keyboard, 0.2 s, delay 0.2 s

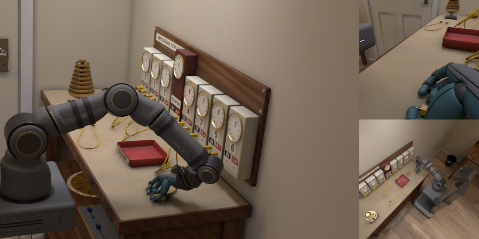R -19 761 1468, -63 74 -24, -35 0 94, 12, tips 15 22 90, 15 56 91, 5 36 62. Base. Camera 760, 3 33 94, 100 -9 0

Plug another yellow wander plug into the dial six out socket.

> thumb -1 0 0
